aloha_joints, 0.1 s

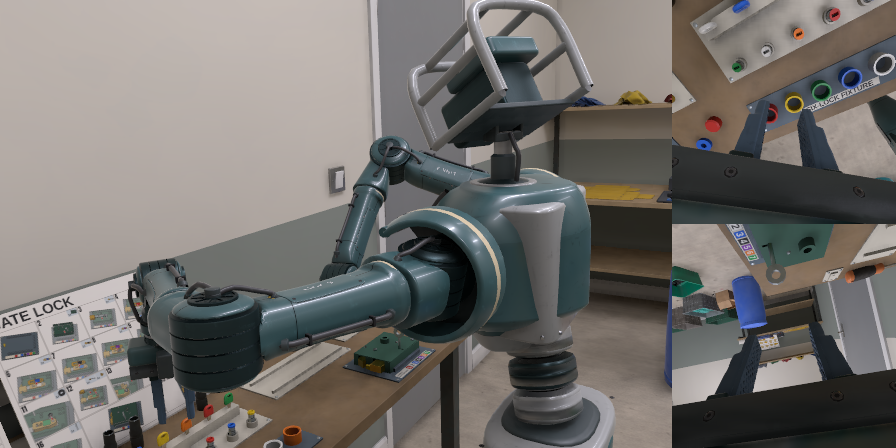R joints 112 -5 -129 107 110 -106 5, 336 -145 158, 2 -86 -51, 100 2 1, 50. L joints 102 78 -104 110 91 -86 -8, 399 387 147, 1 -1 -100, -64 -77 0, 30. Torso joints 439. Base. Camera -276 889 595, 57 -80 -21, -82 -57 -5
[1.778, 1.362, -1.821, 1.919, 1.597, -1.503, -0.139, 0.28, 1.962, -0.082, -2.250, 1.861, 1.925, -1.847, 0.082, 0.45, 0.439, 0.000, 0.000, 0.000]

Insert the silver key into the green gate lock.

done
